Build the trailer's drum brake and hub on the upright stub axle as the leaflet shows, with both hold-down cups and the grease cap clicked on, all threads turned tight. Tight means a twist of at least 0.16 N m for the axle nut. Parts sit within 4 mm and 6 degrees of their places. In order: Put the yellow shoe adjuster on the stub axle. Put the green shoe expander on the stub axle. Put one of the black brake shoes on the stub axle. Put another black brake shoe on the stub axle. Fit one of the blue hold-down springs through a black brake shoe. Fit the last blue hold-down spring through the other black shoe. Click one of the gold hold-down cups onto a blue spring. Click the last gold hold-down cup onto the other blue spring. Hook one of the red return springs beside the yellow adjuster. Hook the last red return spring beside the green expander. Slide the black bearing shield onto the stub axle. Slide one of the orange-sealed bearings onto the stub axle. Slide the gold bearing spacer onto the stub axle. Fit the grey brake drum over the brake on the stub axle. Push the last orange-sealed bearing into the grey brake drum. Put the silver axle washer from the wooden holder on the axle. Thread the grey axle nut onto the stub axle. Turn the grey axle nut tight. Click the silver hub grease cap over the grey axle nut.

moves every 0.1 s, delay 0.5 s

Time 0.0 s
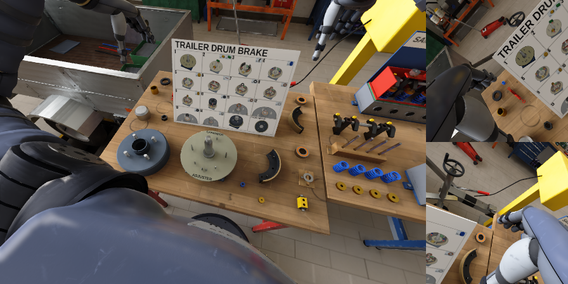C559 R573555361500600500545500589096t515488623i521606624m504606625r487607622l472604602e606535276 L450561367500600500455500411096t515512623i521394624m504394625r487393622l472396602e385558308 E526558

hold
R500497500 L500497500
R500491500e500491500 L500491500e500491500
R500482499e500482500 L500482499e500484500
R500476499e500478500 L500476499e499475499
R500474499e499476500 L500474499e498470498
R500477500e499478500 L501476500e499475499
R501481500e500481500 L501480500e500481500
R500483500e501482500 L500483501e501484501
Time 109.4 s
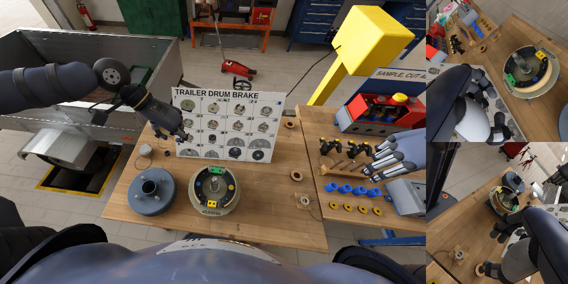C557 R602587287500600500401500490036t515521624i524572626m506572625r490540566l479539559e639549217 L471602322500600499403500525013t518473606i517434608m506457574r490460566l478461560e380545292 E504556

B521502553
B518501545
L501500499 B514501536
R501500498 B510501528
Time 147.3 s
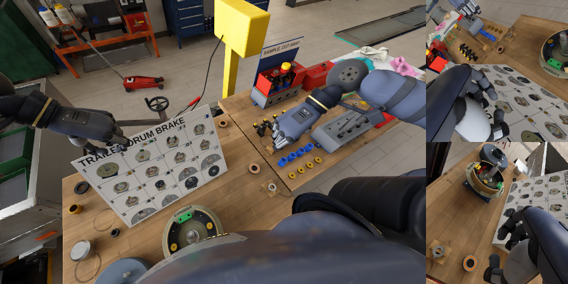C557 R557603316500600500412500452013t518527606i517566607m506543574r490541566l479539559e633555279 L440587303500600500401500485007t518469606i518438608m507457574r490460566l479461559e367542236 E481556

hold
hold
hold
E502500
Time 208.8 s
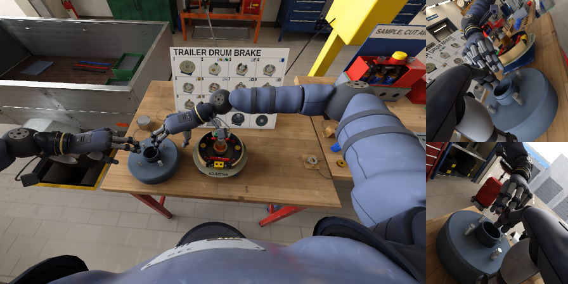C557 R467613325458590488413456475080t515499624i523595626m506594626r490540566l479539560e583565323 L432613315542590512414544475081t515501625i524405626m507406626r490460566l478460559e364555237 E493556

R500508500e498503500 L500508500
R500508500 L500508500
R500508500 L500508500
R500507500 L500507500
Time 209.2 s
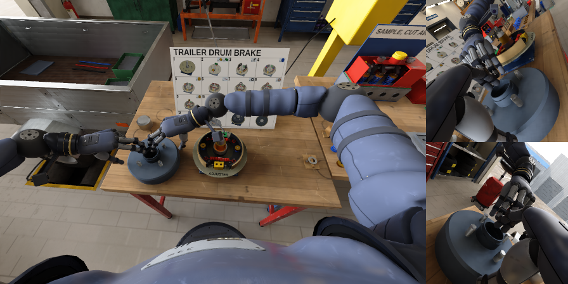C557 R464616324458590487413456475080t515499624i523595626m506594626r490540566l479539560e580567323 L435616316542590512414544475081t515501625i524405626m507406626r490460566l478460559e364557239 E493556

R501504500 L500504500e500498503
hold
hold
Rt500505500i500497500m500496500 Lt500497500i500503500m500504500
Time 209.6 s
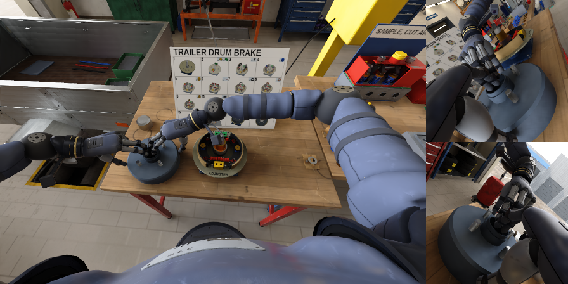C557 R463620324458590488413456475080t515499624i523595626m506594626r490540566l479539560e579569323 L436620316542590512414544475081t515501625i524405626m507406626r490460566l478460559e364558241 E493556

Ri500496500 Lt500496500i500504500
Rt500505500m500496500 Li500504500m500504500
Rt500501500i500501500m500495500 Lt500496500i500499500m500505500
Lt500496500m500500499
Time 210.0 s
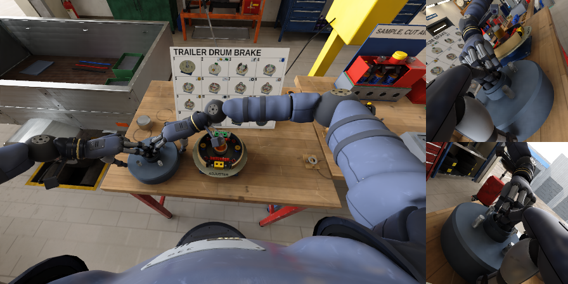C557 R463622324458590488413456475080t515499624i523595626m506594626r490540566l479539560e579571323 L435622316542590512414544475081t515501625i524405626m507406626r490460566l478460559e364558242 E493556

Rt500501500i501500500m500500499 Lt500501500i501500500
Rt501527498i500487500m500489498r500500499l500501499 Lt501476499i499513500m499512498r500500499l501500499
R500500500t504552489i499474499m499477495r500500497l501500497 L501500500t504451490i498527498m499526495r500500497l501500497
Rt506567475i497464496m499467491 Lt506434476i498536495m499534491
Ri498466496r500500497l501500497 Lt507435476r500500497
Rt506566472i499465494m498465489r500500497l501500497 Lt508434473i499535494m498534490r500500497l501500498
R500500500500499502500 Ll501500498
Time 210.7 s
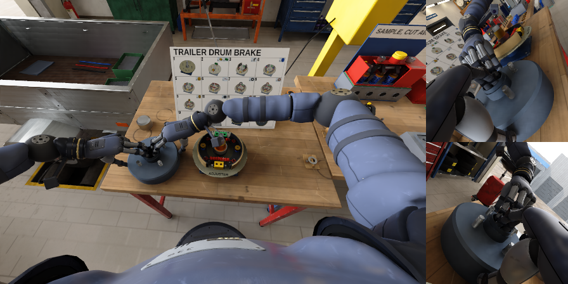C557 R463622324458590488413456475074t515502624i524593626m506589626r490540566l479539560e579570323 L436622316542590512414544475074t515497625i524406626m507408625r490460566l478460559e364558242 E493556

R500500500i500467494m498465489r500500497l500500498 Lr500500497l500500498
Rt506567472i500468495r500501497l500500498 Lr500500497l500500498
hold
Rr500501497l500501498 Lr500499497l500499498
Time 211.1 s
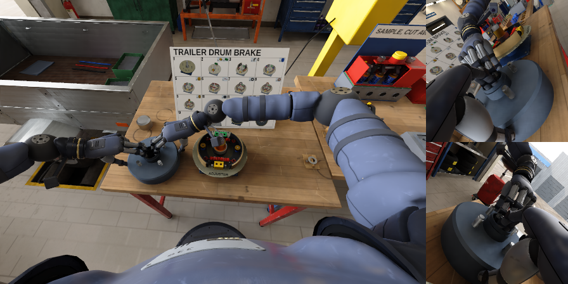C556 R463622324459591488413458476067t516506625i521588626m507588625r490540563l479539557e578569323 L435622316541591512413542474067t514494625i523411625m508412625r490460563l479460557e364557242 E493556

hold
R500499499 L500500499
R500496499r500501499l500501499 L500496499r500499499l500499499
R500491499 L500492500
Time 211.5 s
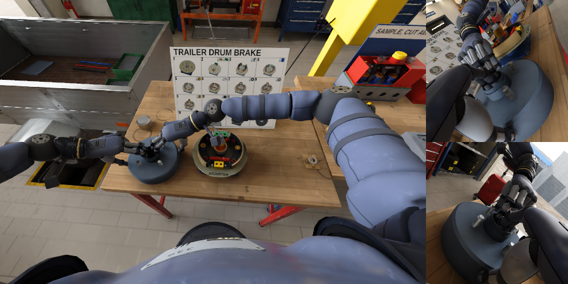C556 R463622324460591488413458475066t516506625i521587625m508587625r490540560l479539554e578569324 L436622316540591512413542474067t514494625i523412625m508412625r490460560l479460554e364557242 E493556

R500487499 L500488500
R500483499i501469495r499501499l500501499 L499483499r499499499l500499499
R501480499 L500480499
R502480499 L500480499
R502484498 L500485499
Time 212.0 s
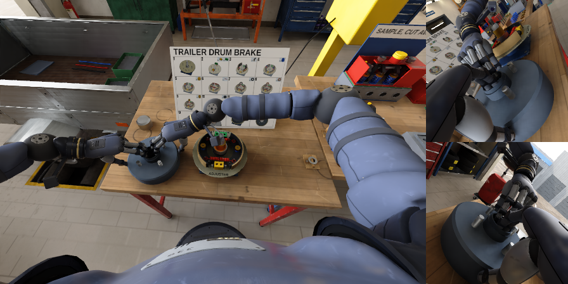C557 R463621324460591488412459475066t516506625i521586625m508587625r490542557l478541552e578568323 L436621316540591512413541474066t514494625i523413625m508413625r490459557l478459552e364557241 E493556

hold
hold
R502482499e506497499 L499482500
R502471499 L500472499
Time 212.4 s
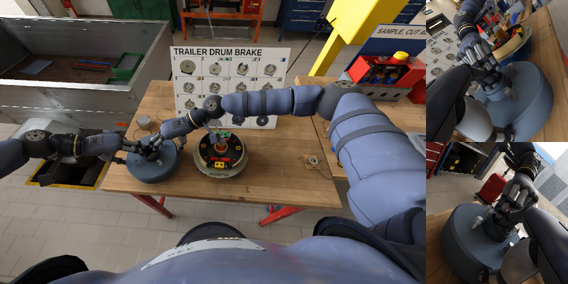C557 R464618323462592488412460475065t515506625i522586626m509587626r490542556l478542551e578566323 L436618315539592511412540474065t513494625i523414625m508414625r490458556l478458551e365556240 E493556

R504459498i499468494r500501500 L502460499502500496500
R506453497500501505500 L504453499
R510449498 L508450500
R515451498499501505500e521479495 L513452500502501495500
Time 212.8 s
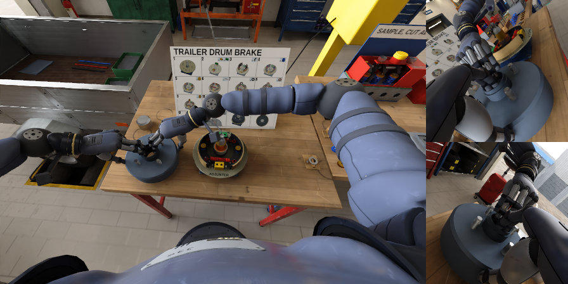C557 R464617323462592488412460475065t515506625i522586626m509587626r489543556l478542551e578564324 L436617315539592511412540475065t513494625i523414625m508414625r490458556l478458551e364556239 E493556

R523455499499501505500e527483491 L520456501e500498500
R530460500 L527460502501501496500
R536466500500501505500 L534466502501501496500e501493519
R540471500500502505500 L538472502502501495500e502491522
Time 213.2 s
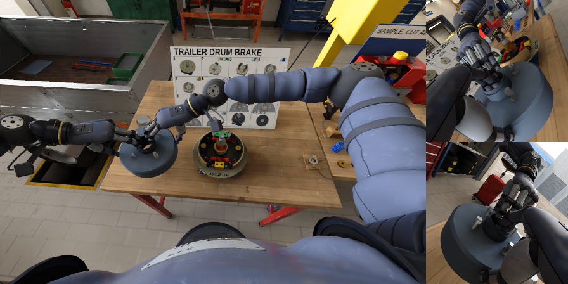C557 R465603323461592489412460476065t515506625i522586626m509587626r490543556l478542551e580555324 L437603315538592511412540475065t513494625i523414625m508414625r490458556l478458551e364554237 E493556

R543476500 L540476502502501495500e503494524
R543479500499501505500 L540475501e506497526
R543481500 L540477502502501495500e508494528
R544484500500501504500 L541482502502501495500e510492530
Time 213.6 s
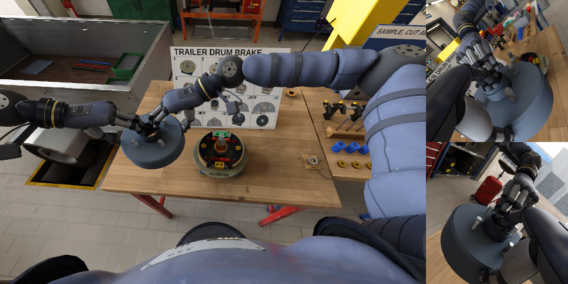C557 R475589324461592489411460477065t515506625i522586626m509587626r490543556l478542551e590546321 L447588316539592509411540477065t513494625i523414625m508414625r490458556l478458551e364553241 E493556

R545487500500501504500 L542485502502501495500e512491531
R545488500499501504500 L542486502502501495500e515491532
R544490500499501504500 L541487502e517491531
R542491500500501504500 L539489502502501495500e517492529
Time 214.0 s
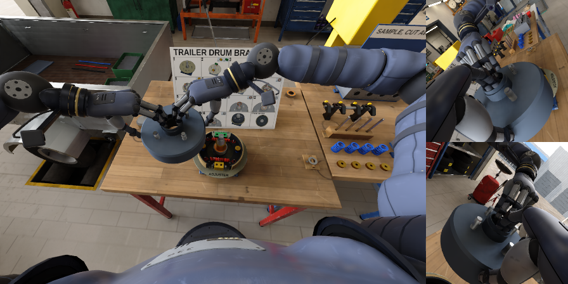C557 R492582324460591490411459479065t515506625i522586626m509587626r490543556l478542551e605545313 L464581317539592509411540478065t513494625i523414625m508414626r490458556l478458551e366549253 E493556

R534492500 L532490501e515494523
R525493500 L522490501502500494500e512496515
R514493499500500504500 L511491500
L502490499
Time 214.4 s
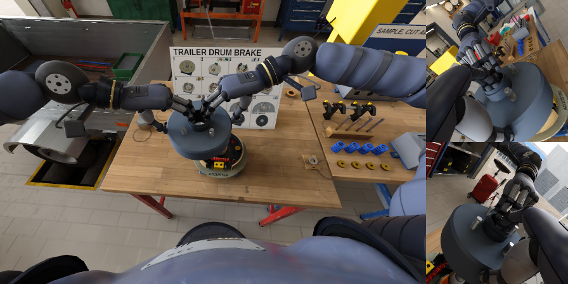C557 R510580325460591491411459481065t515506625i522586626m509587626r490543556l478542551e618546301 L482579319538592508410539481065t513494625i523414625m508414626r490458556l478458551e373544269 E493556

hold
hold
R502496499498501504500 L499493500500500494500
R502499499497501503500 L500497501499501494500
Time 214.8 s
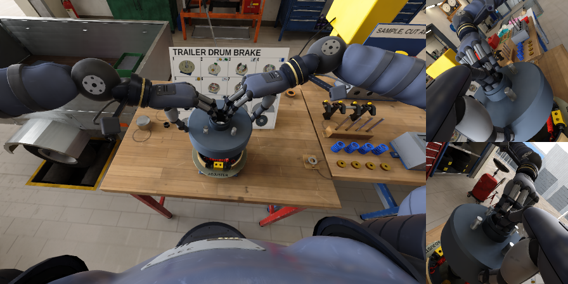C557 R522580325460591491411459482065t515506625i522586626m509587626r490543556l478542551e626548291 L494579319539592507410539482065t513494625i523414625m508414626r490458556l478458551e380538281 E493556

R502502500496501503500 L499500501498500494500
R501504500 L498502501498500494500
R501509499498500504500 L498506500
R502512499 L499510499501499494500
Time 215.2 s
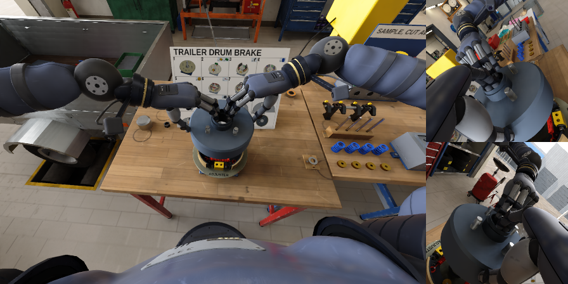C557 R523580325460591491410459482065t515506625i522586626m509587626r490543556l478542551e627548290 L495579319539592507410540482065t513494625i523414625m508414626r490458556l478458551e382538282 E493556

R502515499 L499513499
R502515499 L499513499
R501513498 L499510499e497518497
R501509499 L499507499e498515496
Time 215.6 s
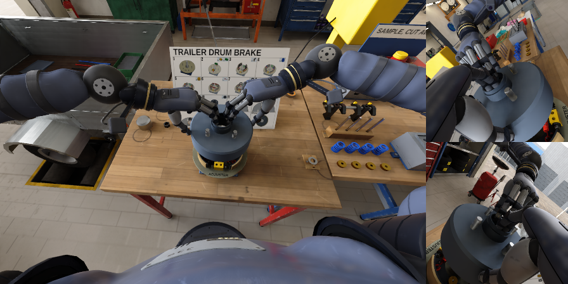C557 R523585325461591488410460485065t514506625i522586626m509587626r490543556l478542551e626549291 L495584320540592502410539481064t513494625i523414625m508414626r490458556l478458551e382542283 E493556

R502502499t509566472 L499500499e498511496
Le497509495
Rt508566472
hold
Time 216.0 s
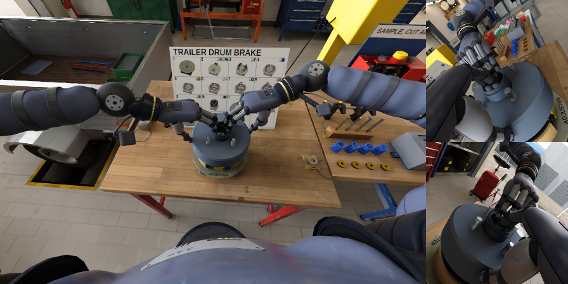C557 R523594325461591487410460486065t514506625i522586626m509587626r490543556l478542551e626553291 L495594320540592501410540481065t513494625i523414625m508414626r490458556l478458551e382547284 E493556

hold
R502496499 L499494499
R502499499 L500497500
R502501499 L500499500
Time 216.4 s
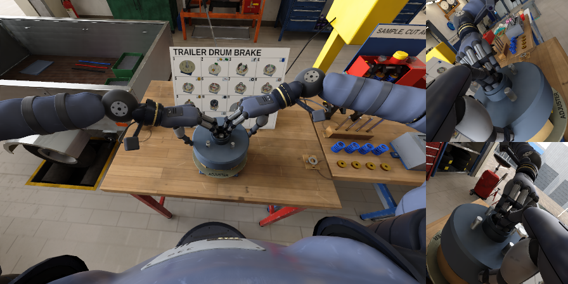C557 R523598325461591487410460486065t515506625i522586626m509587626r490543556l478542551e626554291 L495597320540592501410540481065t512494625i523414625m508414626r490458556l478458551e382549284 E493556

R502502500e501502498 L499499500
R502502499e501502498 L499500499
R502502499e502503497 L499500499
R502502499 L499500499
R502502499t506566472 L499500499
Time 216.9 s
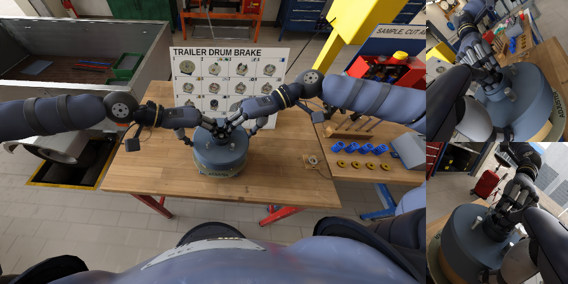C557 R523599325461591487410460485065t515506625i522586626m509587626r490543556l478542551e626555291 L495599320540592501410540481065t512494625i523414625m508414626r490458556l478458551e382550284 E493556

R502503499 L499501499
R501503498 L499501499
R501502498 L499500499e496511494
R501502498 L499500498
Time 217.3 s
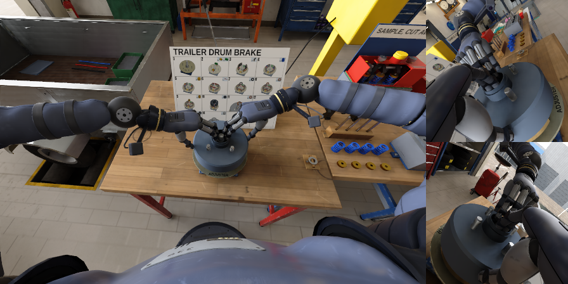C557 R523603325461591487410460486065t515506625i522586626m509587626r490543556l478542551e625555292 L495603320540592501410540481065t512494625i523414625m508414626r490458556l478458551e383552285 E493556

R501501498
R501501498 L500499499
hold
hold
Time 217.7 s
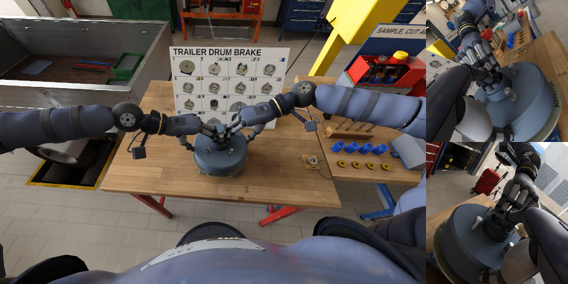C557 R523607326461591487410459486065t515506625i522586626m509587626r490543556l478542551e625557292 L495607320540591502410540481064t512494625i523414625m508414626r490458556l478458551e383555285 E493556

R501501498502499504500t502537493i500483499m498482496 L500503498504500496500t504463494i499518499m498518497
R501501498505499504500t500499500i500499500m500499500 L498503498506500497500t500501500i500501500m500501500
R501501498504499504500t500498500i500501500m500501500 L499502498505500497500t500502500i500499500m500499500
Rt499497500i501501501m500503500 Lt499504499i500499500m500498499
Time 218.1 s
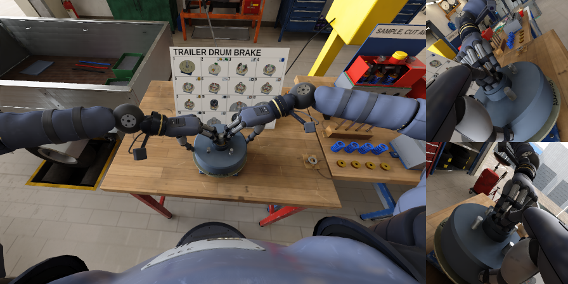C557 R523608326460591488410459486065t515507625i522586626m509587626r490543556l478542551e625558293 L495607321541591503411540481065t512493625i523413625m508414626r490458556l478458551e383555286 E493556

R500500498t499497500i501502501m501504500 Lt500503499i500497500m500497499
R500499498t500492499i501507501m500509500r500499502l500499501 L500500498t501507499i501492501m500492500r500501502l500501501
R500495498t500492499i502513499m499513499r500498505l501498505 L500495499t502509499i501489500m499487499r501503503l501502504
R499491498t500497499i503515498m498515498r500499504l500499504 L500490499t502504500i502486499m498485499r500501506l500502503
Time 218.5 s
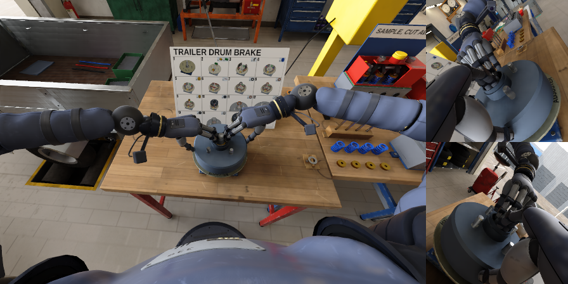C557 R523608327459591492410459484067t516506625i521589625m508588626r490543556l478542551e626558292 L494608321540591507410541483067t513493625i522411625m508412626r490458556l478458551e383554285 E493556

R499486498t500502500i504517497m498516498r500498506l501498504 L501486499t502499500i503483497m497484498r500501504l501502505
R501481498i505518496m498518497r500499505l501499504 L499482499t501496501i503482497m497483498r500500503l500500503
R511474500t500503501i506520496m498518497l501499504 L489475497i503482496m496482497r500500502l500500503
R522477502m499508498l501500503 L478478494t500498500i501489497m499491498r500500502l500500502
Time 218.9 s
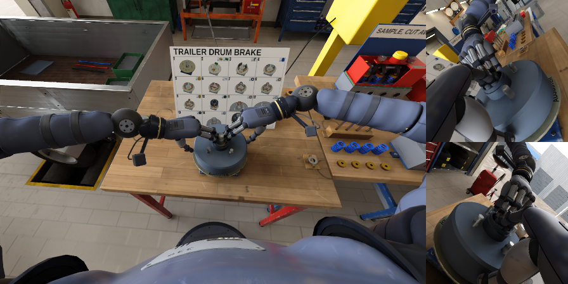C557 R524608326458590492411457484074t515500624i521589626m508589626r490543557l478541551e626558291 L494608321543590508411543483074t513499624i522409626m508410626r490459557l478458551e382556284 E493556

R524483505i499497501m501497501r500500502e509492486 L475484495i499503501m500503500r500500502e484500475
R520490505i497488503m501489502l500500501 L479491497t500499500i499510502m502511502r500500502l501500501e487499479
R512496503i497485503m501487502 L489496499i499512502m502514502r500500502l501500501
Ri499489501m500489501 L497499499i499510501m501511501r500500502
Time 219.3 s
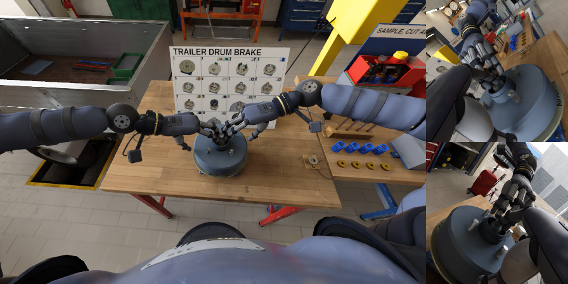C557 R525603326458591492411457483087t515500624i525601625m505602625r490540564l479539557e627557290 L493603320542590508411543483088t515500624i525397625m505398625r490460562l478460556e381554283 E493556

Ri500493500 Li500507500
Rm500497500 Li500505500m500503500l500501501
hold
hold
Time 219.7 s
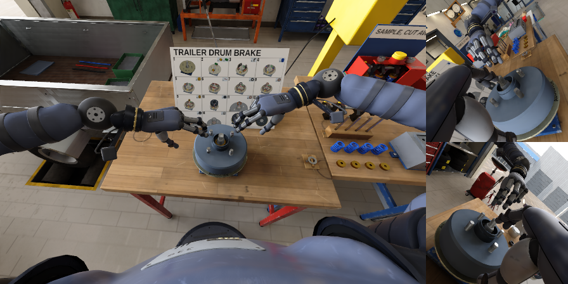C557 R534597328457590492412456483085t515501625i524601625m506601625r490541566l479539559e630554285 L484597319543590509412544483085t515499624i524399625m506399625r490460564l478460558e374554273 E493556

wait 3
R502496502500505499500t500507500i500495500m500495500 L496496502499497503500
R508492505501511498500t500509500 L490493504498494506500
R521493513501517497500t500504500m500495500 L479496506498492510500
R532497521501521496500t500503500i500495500m500495500 L469503509497490512500
R539501527501522496500t500505500i500497500m500497499 L463508513495488514500
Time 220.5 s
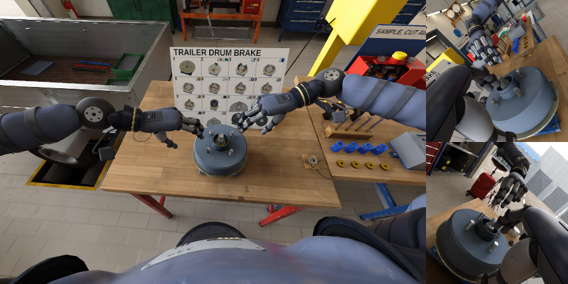C557 R534597328457590492412456483076t515501625i524592625m506592626r490541566l478539559e631554284 L483597318543590508412544483075t515498624i524408625m506408625r490460566l479461560e374554272 E493556

R540505530500521496500t501525497i499488500m500488498r500500498l501501498 L461510515494487515500
R540508532500519496500t500505500i500497500m500497500r500499500l501500500 L462510515494487515500e499485494
R541509532500518496500t500496500i500501500m500501501 L466510513494489513500e501487498
R541510531499518496500m500505501r500500501 L477510510494491511500
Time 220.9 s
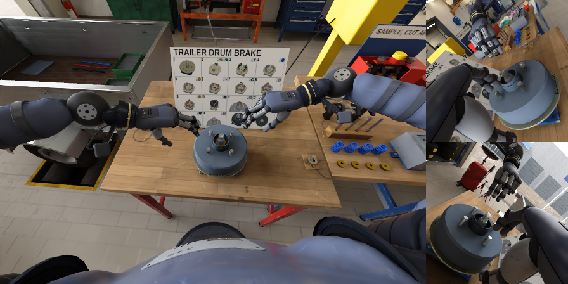C557 R539595331459591499409459497064t515508625i524587625m506588626r490541566l478539559e633553278 L478596320534593509410536476075t515498624i524408625m506408625r490460566l479461560e373548271 E493556

R539511531499519496500 L487509505496493508500
R538512533499519497500 L495506502498497504500
R538511534499519497500 L499502501
R536512534498520497500
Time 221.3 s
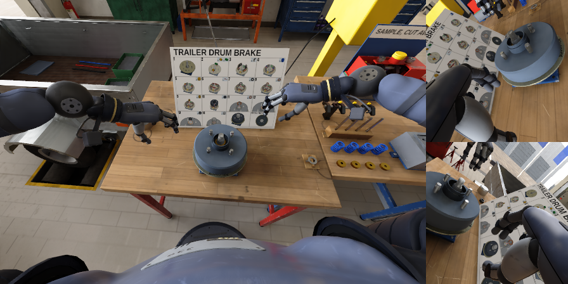C556 R557596344466593511410464526040t515523624i523578626m506579624r490540565l479539558e637552269 L461600326512599506411514457075t515498624i524408625m506408625r490460566l479461560e371542266 E493556

R535512535498521497500
R535512536497521497500e495498515
R534513537497522497500e493497519 Le501497501
R532514538496523497500 L500500500
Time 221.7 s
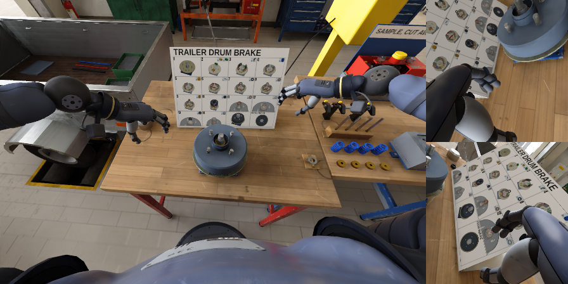C557 R575601359475595518419469551057t515511625i524583626m506583625r490540566l479539559e637552268 L453603329500600500415500447075t515498624i524408625m506408625r490460566l479461560e372540267 E493556

R530514540495524498500
R527514543495526498500
R522516545495528498500
R511516546493529499500e469495547
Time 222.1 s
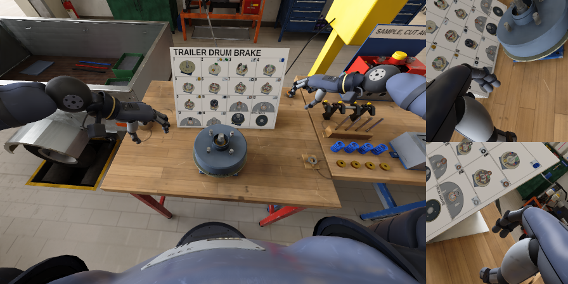C557 R591607374485597520438475574058t515511625i524583626m506583625r490540566l479539559e635553273 L453604329500600500415500448075t515498624i524408625m506408625r490460566l479461560e372540268 E493556

R499515545492530499500
R487513539492529498500
R479513529493527499500
R483511516495521500500
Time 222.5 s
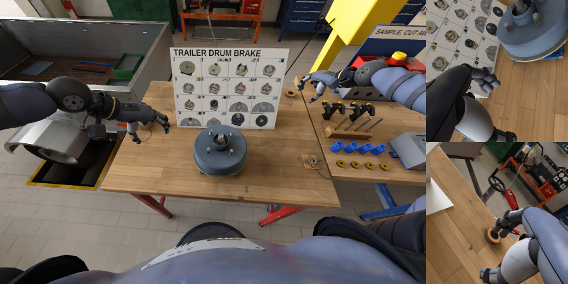C557 R605614391494598516469483593058t515511625i524583626m506583625r490540566l479539559e630553285 L453604329500600500415500448075t515498624i524408625m506408625r490460566l479461560e372539268 E493556

R491508506497514500500
R498504501498507499500
hold
R499500500500500500500
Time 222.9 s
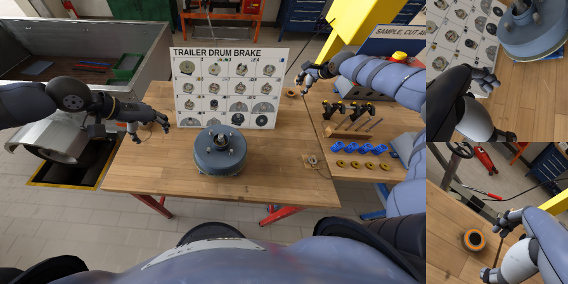C557 R606620409499600506511495599058t515511625i524583626m506583625r490540566l479539559e614552306 L453604329500600500415500448075t515498624i524408625m506408625r490460566l479461560e372539267 E493556

hold
hold
hold
R500505501
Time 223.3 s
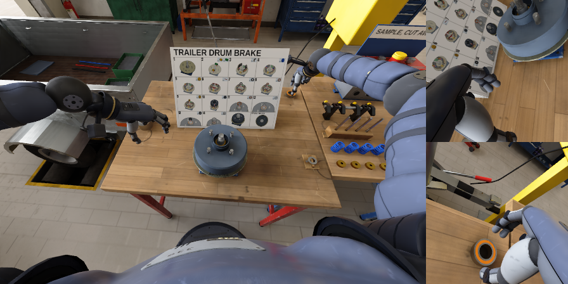C557 R602624414500600500534500594058t515511625i524583626m506583625r490540566l479539559e604553314 L453604329500600500415500448075t515498624i524408625m506408625r490460566l479461560e372539268 E493556

R500510502
R500514502
R500514500t500506500i500496500m500496500
R500511500t500507500i500495500m500495500
